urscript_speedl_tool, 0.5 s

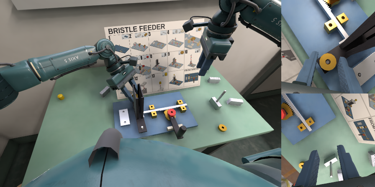R 216 276 348, 0 100 0, 14 0 99, 32. L -25 394 321, 49 82 -31, -54 1 -84, 35. Base. Head -12 50. Camera 1257, 0 77 64, 100 0 0

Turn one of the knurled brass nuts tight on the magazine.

speedl(in_tool([0.000, 0.000, 0.000, 0.00, 0.00, 0.00]), a=5) # right
rq_move(180) # right
speedl(in_tool([0.000, 0.001, 0.000, 0.37, 0.00, -0.53]), a=5) # left
rq_move(173) # left
set_base([0.000, 0.000, 0.000])
set_head([0.00, 0.00])
